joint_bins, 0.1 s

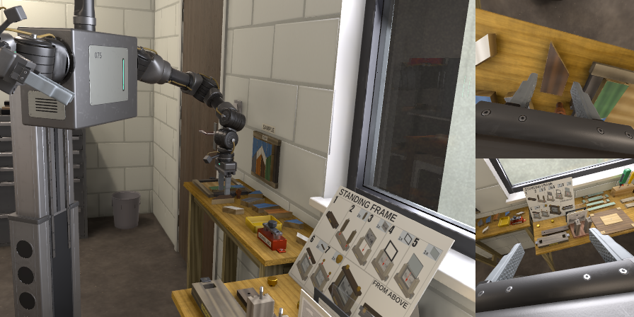R joints 80 123 -67 127 -35 29 -96, 349 -509 481, 75 44 -50, 54 -84 7, 110. L joints 58 66 -91 107 -64 -21 164, 375 444 52, 0 0 -100, -61 79 0, 57. Torso joints 911. Base. Camera 871 -1220 558, -25 94 -21, 96 27 5

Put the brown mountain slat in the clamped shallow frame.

128 128 129 128 128 128 128 255 128 128 126 127 130 128 127 133 128 128 128 128
